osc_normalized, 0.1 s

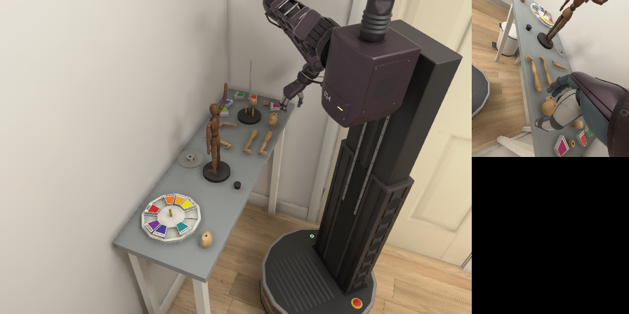R 7 -384 122, -5 -5 -100, 100 0 -5, 52, tips 13 7 104, 20 72 105, 5 72 105, -8 34 55, -18 33 50. Base. Camera 698 689 1042, -28 -67 -69, -92 38 0

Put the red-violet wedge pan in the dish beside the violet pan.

[-0.001, -0.038, -0.012, 0.000, 0.001, -0.028, -0.28, 0.000, 0.000, 0.000, 0.000, 0.000, 0.000, 0.000, 0.000, 0.000, 0.000, 0.000, 0.000, 0.000, 0.000, 0.000, 0.000, 0.000, 0.000]
